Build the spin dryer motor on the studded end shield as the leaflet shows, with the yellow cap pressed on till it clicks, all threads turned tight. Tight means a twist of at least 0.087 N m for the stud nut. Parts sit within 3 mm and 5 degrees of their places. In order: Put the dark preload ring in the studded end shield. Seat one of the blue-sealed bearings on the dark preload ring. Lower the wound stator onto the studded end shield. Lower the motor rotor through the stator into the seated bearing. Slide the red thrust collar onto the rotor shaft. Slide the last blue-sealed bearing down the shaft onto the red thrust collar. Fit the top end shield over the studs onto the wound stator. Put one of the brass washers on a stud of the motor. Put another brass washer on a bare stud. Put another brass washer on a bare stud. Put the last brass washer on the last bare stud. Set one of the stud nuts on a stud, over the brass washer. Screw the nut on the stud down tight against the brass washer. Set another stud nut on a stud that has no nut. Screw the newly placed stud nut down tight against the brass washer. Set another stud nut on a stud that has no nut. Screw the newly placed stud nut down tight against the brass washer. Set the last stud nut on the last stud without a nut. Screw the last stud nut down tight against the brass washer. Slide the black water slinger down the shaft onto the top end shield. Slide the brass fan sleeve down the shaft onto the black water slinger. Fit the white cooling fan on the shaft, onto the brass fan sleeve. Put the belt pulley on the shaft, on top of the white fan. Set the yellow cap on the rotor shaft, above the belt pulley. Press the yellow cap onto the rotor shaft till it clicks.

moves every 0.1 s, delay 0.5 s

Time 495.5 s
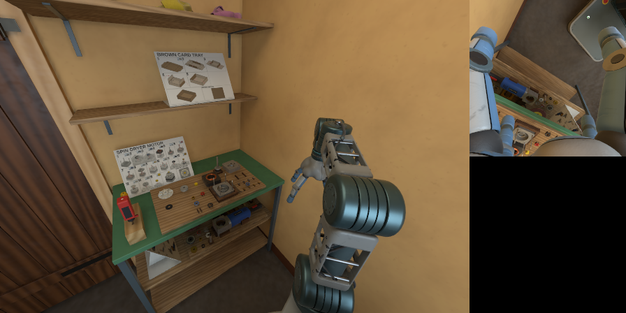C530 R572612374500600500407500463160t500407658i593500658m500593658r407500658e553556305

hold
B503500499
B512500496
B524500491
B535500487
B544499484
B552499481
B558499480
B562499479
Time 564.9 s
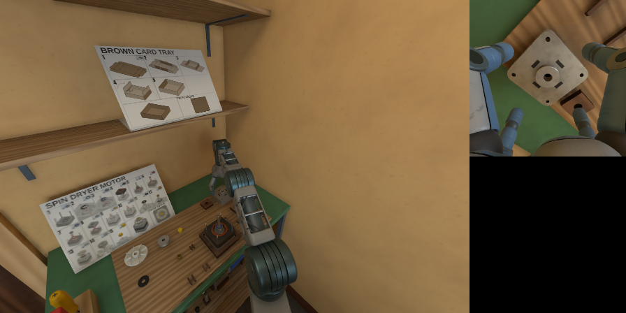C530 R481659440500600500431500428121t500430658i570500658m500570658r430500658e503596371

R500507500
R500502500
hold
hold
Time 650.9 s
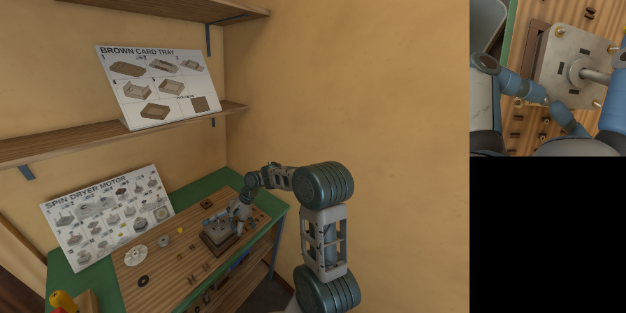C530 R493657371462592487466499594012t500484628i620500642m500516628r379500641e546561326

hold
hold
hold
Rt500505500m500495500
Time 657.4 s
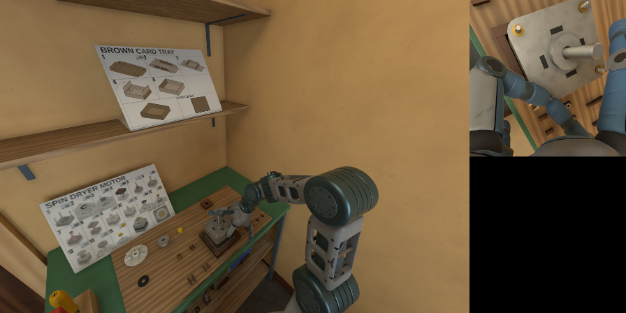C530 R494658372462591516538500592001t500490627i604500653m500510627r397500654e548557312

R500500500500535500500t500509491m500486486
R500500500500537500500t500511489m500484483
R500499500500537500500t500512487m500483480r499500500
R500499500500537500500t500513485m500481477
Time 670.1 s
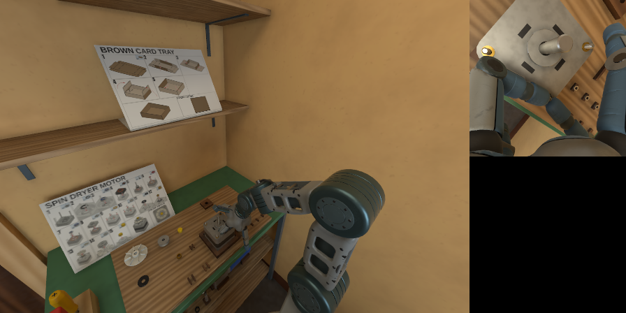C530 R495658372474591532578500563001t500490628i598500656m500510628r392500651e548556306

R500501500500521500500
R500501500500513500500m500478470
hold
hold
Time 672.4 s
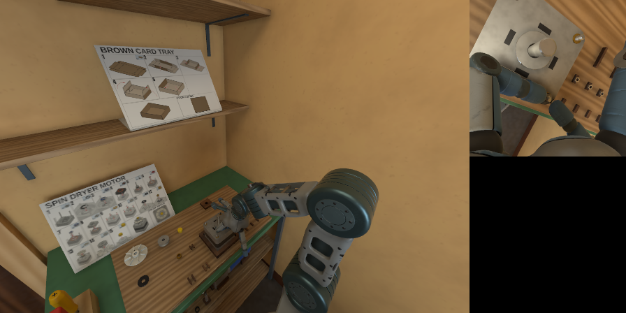C530 R495658373479591535584499554012t500485627i623500639m500516628r377500639e547556307

Rt500505500m500495500
Rt500505500m500495500
Rt500505500m500495500
Rt500502497m500496496
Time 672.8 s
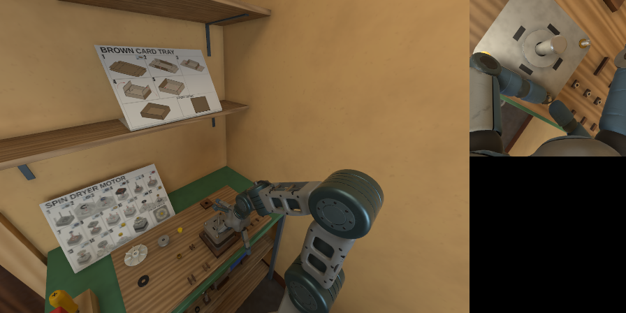C530 R495658372476591533581500559012t500485627i624500639m500516628r376500638e548556306

Rt500508490i497500502m500487485r503500503
Rt500512484i494500505m500481475r506500506
Rt500514483i493500506m500480474r507500506
Ri493500505m500479474r508500506
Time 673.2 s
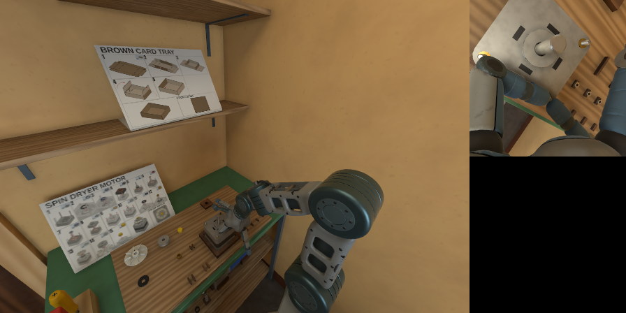C530 R495658372476591533581500559002t500490628i624500639m500511628r376500638e548556306

Ri493500505r507500506
Ri493500505r507500505
Ri493500505r507500505
Ri493500505r506500504
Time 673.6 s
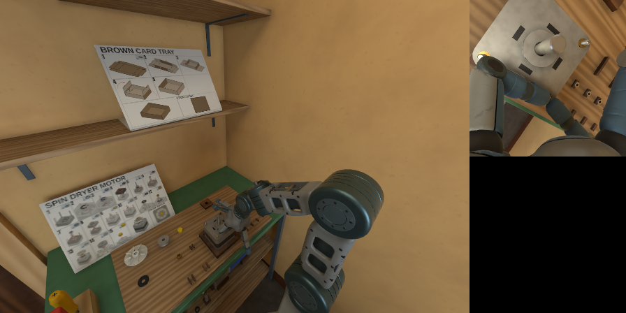C530 R495658372476591533581500559001t500490628i621500641m500510628r378500640e548556306

Ri493500504r506500504
Ri493500504r505500503
Ri493500504
R500500500500504500500i493500504
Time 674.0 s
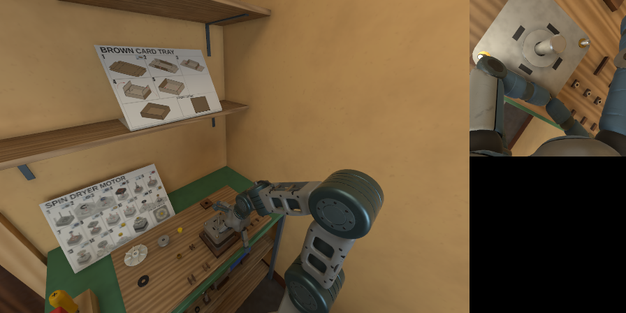C530 R495658372476591533581500559001t500490628i613500647m500510628r387500647e548556306

R500500500500510500500r502500501
R500500500500516500500
R500500500500520500500
R500500500500522500500t500514484r502500501
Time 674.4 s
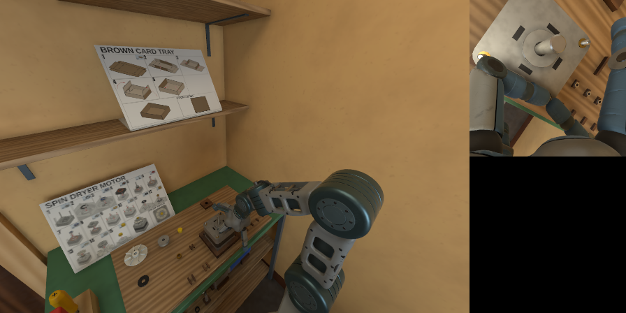C530 R495658372476591533581500559001t500490628i605500652m500510628r394500652e548556306

R499501500500522500500t500512488m500479473
R500501500499522500500m500480475r502500501
R500501501499520500500t500512489m500481477r502500501
R500502501500513500500
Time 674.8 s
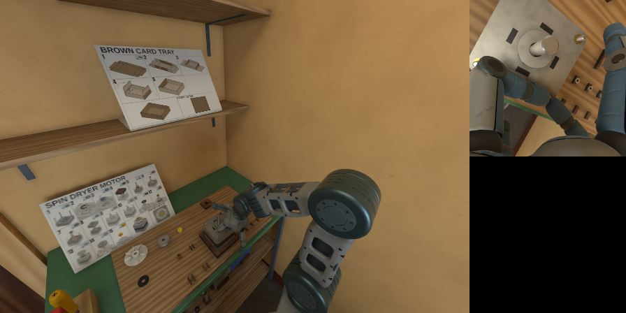C530 R495658373481591536588500547001t500490628i599500656m500511628r397500653e547556306

hold
hold
R500502501
R500500500500500500500
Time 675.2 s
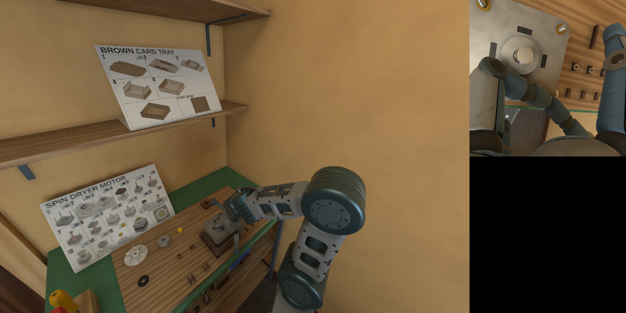C530 R495658373493591540599500517000t500492625i598500656m500508626r398500654e543556309

hold
Rm500481474r501500500
hold
R500501501t500510490m500483478
Rt500505496m500492492
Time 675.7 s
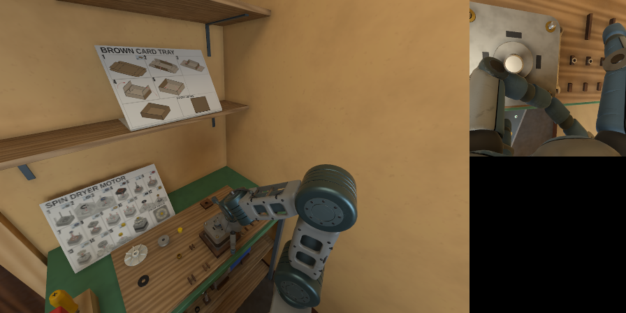C530 R496657373498591541600500505000t500492625i598500656m500508627r399500655e541556310

R500502501t500499500m500501500r499500500
Rt500497500m500503500
Rt500495500m500505500
Rt500493501i511500494m500508501r490500494
Ri515500491r486500491
Rt500497501i515500491m500503500r482500488
Ri513500491r486500490
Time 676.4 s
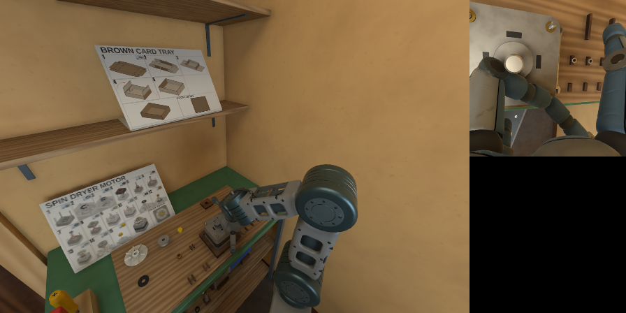C530 R496657373498591541600500505000t500492626i598500656m500509627r400500655e541556310

R500500500499499500500t500500501i512500491r490500492
R499500500499487500500r494500495
R499500501500473500500i507500494r496500496
R501500500500466500500
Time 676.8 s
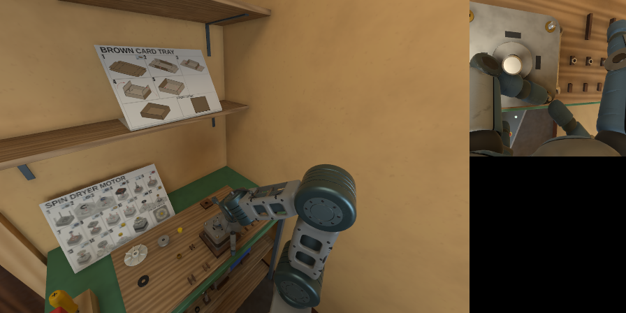C530 R496658373498591541600500505011t500485626i606500652m500515627r393500651e541556310

R501499499500465501500
R500499500500476501500
hold
hold
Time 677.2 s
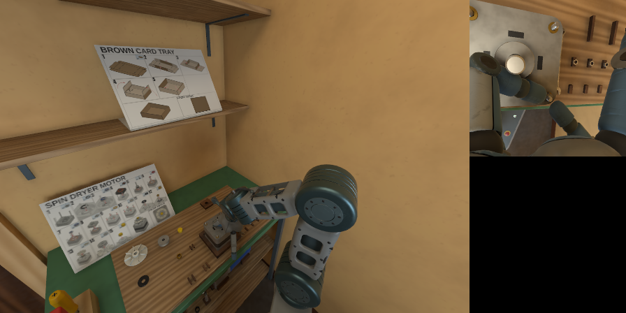C530 R495658373495591540599500513012t500484627i620500642m500516627r378500640e542556309

R500500500500500500500
hold
Rt500504500m500497500
Rt500505500m500495500
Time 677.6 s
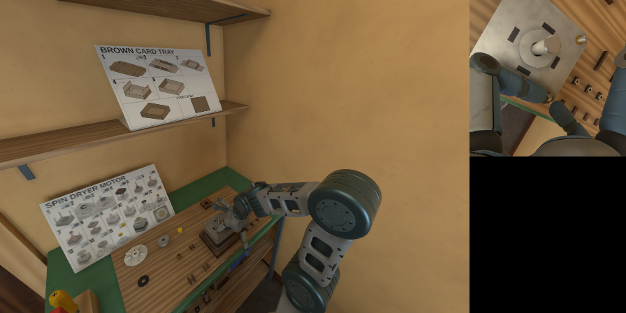C530 R495658373478591534583500555012t500485628i624500639m500516627r376500638e547556306

Rt500505500
Rt500505500m500495500
Rt500505500m500495500
Rt500500499m500499500
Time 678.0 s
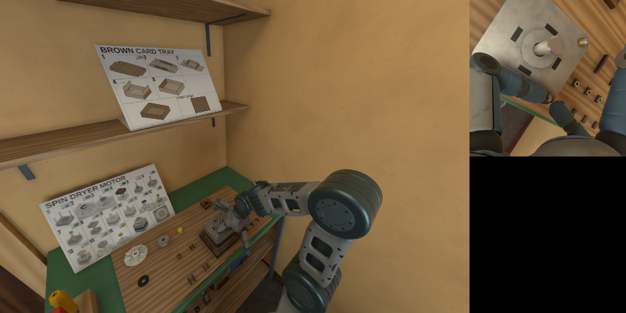C530 R495658372477591534582500557012t500485628i624500638m500516627r376500638e547556306

Rt500504495i499500501m500493493r501500501
Rt500509488i496500503m500485482r504500503
R500501500t500514484i493500506m500480474r507500506
hold
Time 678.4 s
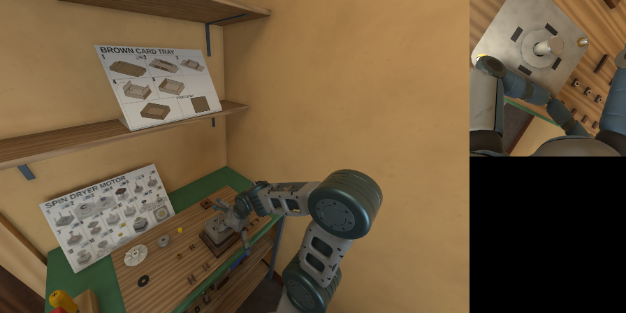C530 R495658372477591534583500556002t500490628i624500638m500511627r376500638e547556306

Ri493500505r507500505
Ri493500505m500479474r507500505
Ri493500505r507500505
Ri493500505r507500505
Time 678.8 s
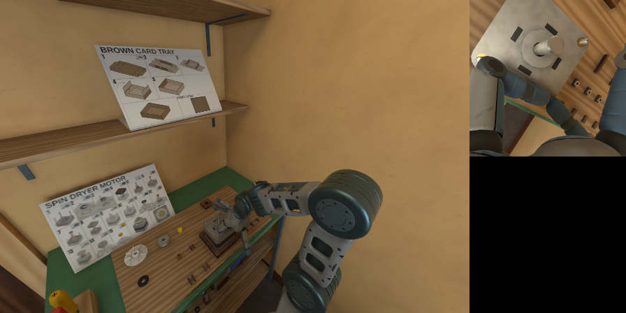C530 R495658372477591534583500556001t500490628i623500639m500511628r377500639e548556306

Ri493500505r507500505
Ri493500504r507500504
Ri493500504r507500504
hold
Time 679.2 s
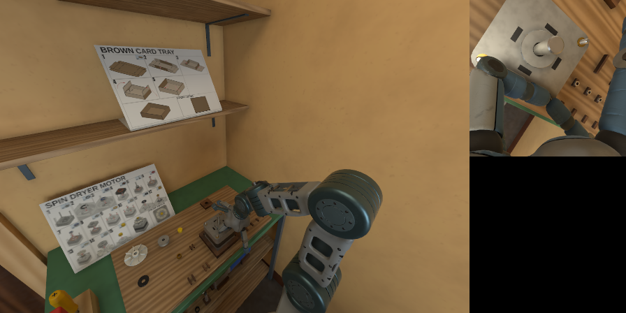C530 R495658372477591534583500556001t500490628i614500646m500511628r386500646e547556306

R500500500500503500500i495500502r505500503
R500500500500508500500
R500500500500513500500i496500502r503500501
R500500500500517500500
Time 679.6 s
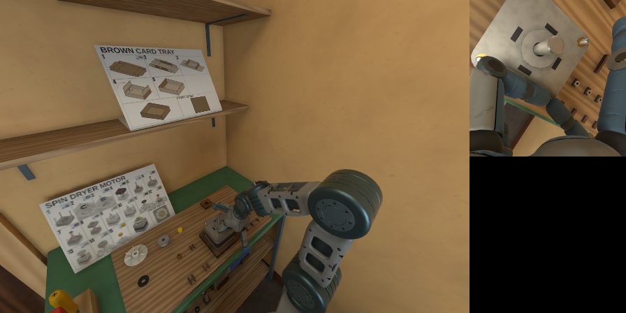C530 R495658372477591534583500556001t500490628i607500651m500511628r393500651e547556306

R500500500500516500500
R499501500500511501500t500512489m500480475r502500501
R500501500500508500500i499500500m500482478
R500501500500507500500
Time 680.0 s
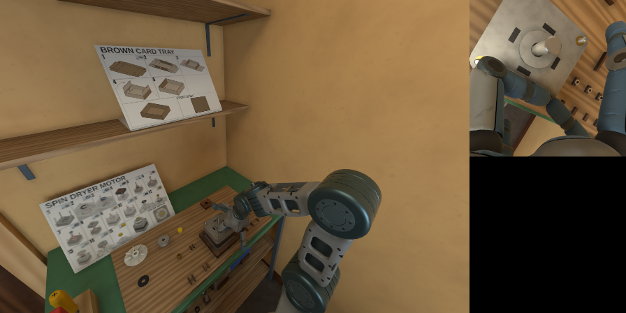C530 R495658372479591535585500552001t500490627i600500655m500511628r399500655e547556306

R500501501500507500500
R500501501500507500500
R500502501500507500500
R500502501500507500500
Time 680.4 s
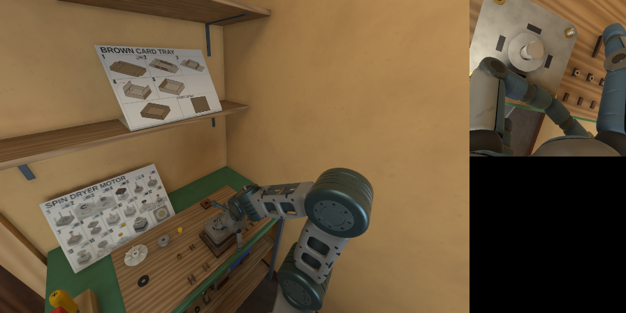C530 R495658373487591539595500533000t500492625i598500656m500508626r401500655e545556307

R500502501499507500500
R500502501499507500500
R500502501500507500500
R500502501500507500500
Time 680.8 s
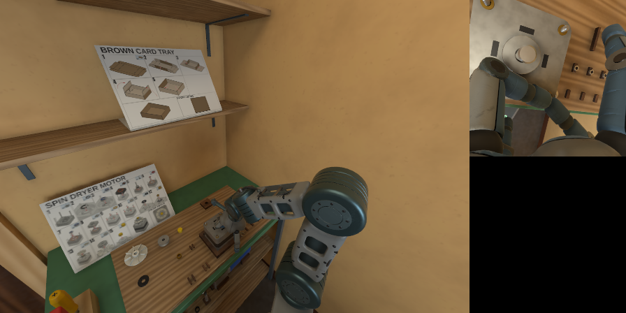C530 R495657373491591540597500522000t500492626i597500656m500508626r403500656e544556308

hold
R500502501500502500500m500481476
hold
hold
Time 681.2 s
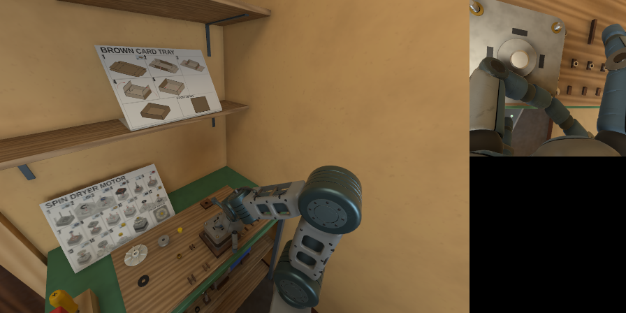C530 R495657373495591540599500512000t500492626i597500656m500508626r403500656e542556309

R500500500
hold
hold
Rm500481474
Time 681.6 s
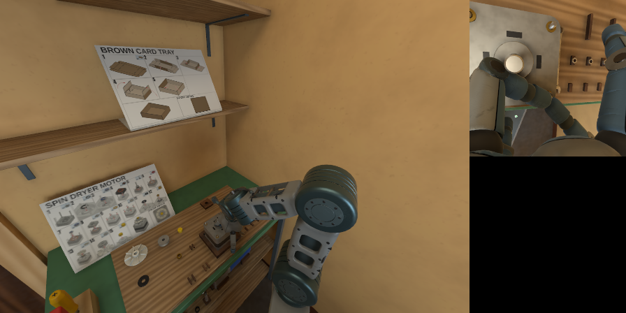C530 R496657373498591541600500505000t500492626i597500656m500508627r403500656e541556310

Rt500512489m500482476
R500501501t500506495m500490489
R500502501500499500500t500499500m500501500
Rt500497500m500502500
Rt500495500m500505500
Rt500493501i509500495m500507501r491500495
Ri515500492m500507501r485500491
Rt500497501i520500488m500504500r485500491
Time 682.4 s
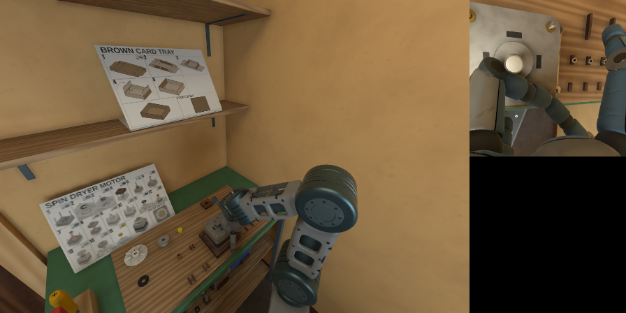C530 R496657372498591541600500505000t500492626i597500656m500508627r403500656e541556310

Ri517500489m500501500r486500491
Ri512500491r489500492
R500500501500491500500i508500493r490500493
R499500501500476500500r492500493
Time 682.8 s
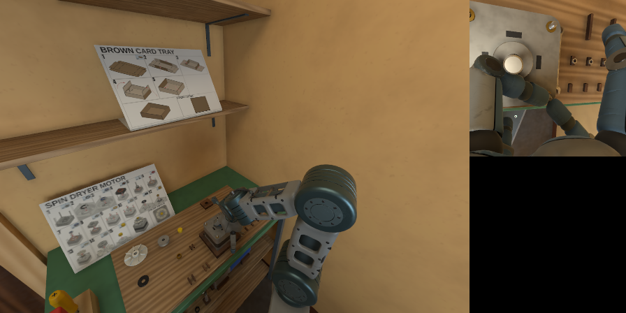C530 R496658373498591541600500506006t500488626i598500655m500512627r402500656e541556310

R500499500500467500500i503500497
R500499499500465500500e518501494
R500499500500473501500i501500499
hold
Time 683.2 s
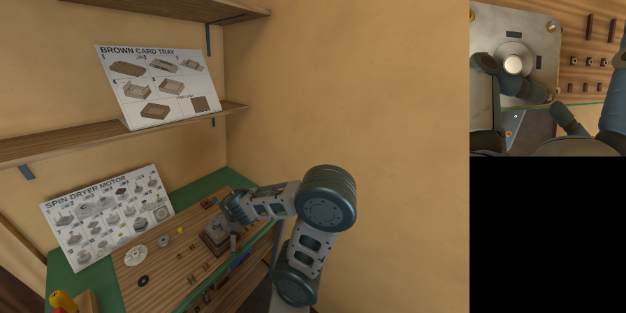C530 R496658373498591541600500506012t500485627i617500644m500516627r386500646e541556310

hold
R499501500499500500500
hold
Rt500501500m500499500
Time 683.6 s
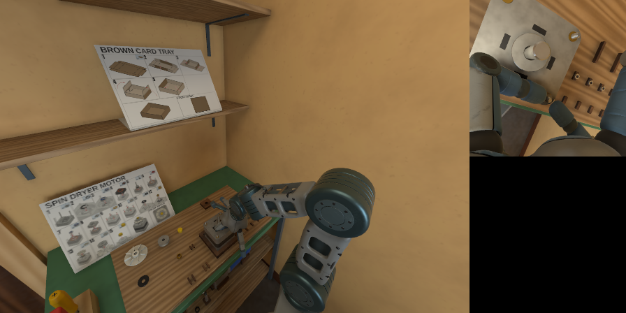C530 R495658373482591536588499547012t500485627i623500638m500516627r377500639e547556307

Rt500505500m500495500
hold
Rt500505500m500495500
Rt500505500m500495500
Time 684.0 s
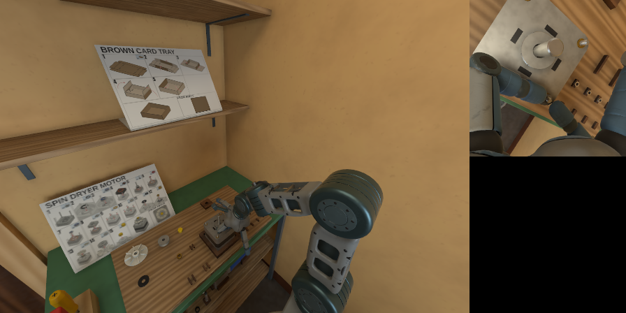C530 R495658372477591534583500556012t500485627i624500638m500516627r376500639e548556307

Rt500505500m500500501
Rt500503497i499500501m500495495
Rt500507490i497500503m500486485r503500503
Rt500511485i494500505m500479475r506500505
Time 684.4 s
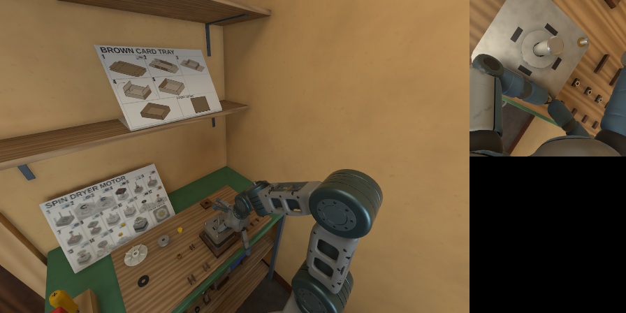C530 R495658372477591533583500556005t500488627i624500638m500512627r376500639e548556307

Rt500513484i493500505m500479474r507500506
Ri493500505m500479475r507500505
Ri493500505r507500505
Ri493500505r507500505
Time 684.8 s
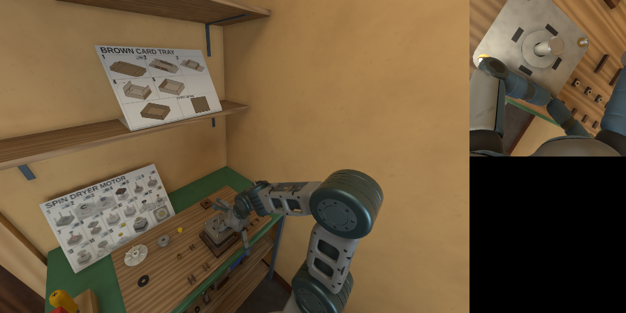C530 R495658372477591533583500556001t500491628i624500638m500512629r376500639e548556307

Ri493500505r507500505
Ri493500504r507500505
Ri493500504r507500505
Ri494500504r507500504
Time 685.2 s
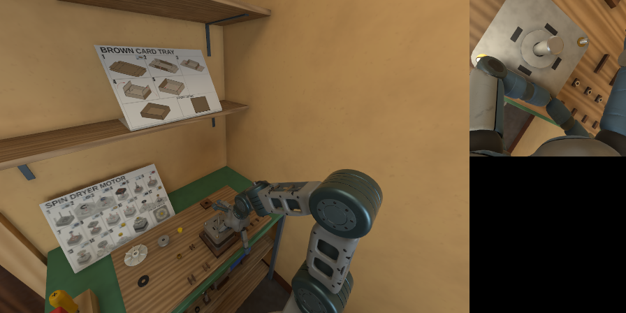C530 R495658372477591533583500556001t500490627i617500644m500511628r383500644e548556307

hold
R500500500500502500500i496500503r501500500
R500500500500506500500i494500503r502500501
R500500500500512500500i494500503r503500501
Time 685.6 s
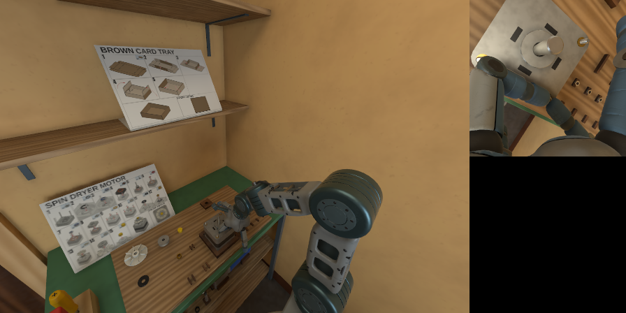C530 R495658372477591533583500556001t500490627i610500648m500511628r390500649e548556307

R500500500500517500500
R500500500500520500500m500479474r503500502
R500500500500521500500t500511489m500482479r503500501
R499501501500522500500
